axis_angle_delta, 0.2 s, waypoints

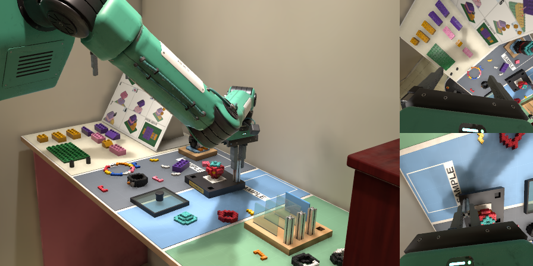R 679 -253 79, -1 1 -100, -93 38 1, 15. L 660 241 290, 0 0 -100, 29 -96 0, 110. Base. Camera -616 -992 709, 78 53 -34, 57 -82 2

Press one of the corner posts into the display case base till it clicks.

right position: -0.1 0.0 -1.3; rotation: 0.26 0.89 -0.38 0.1; gripper: 0.0
left position: -0.1 0.0 0.1
base: 0.0 0.0 0.0
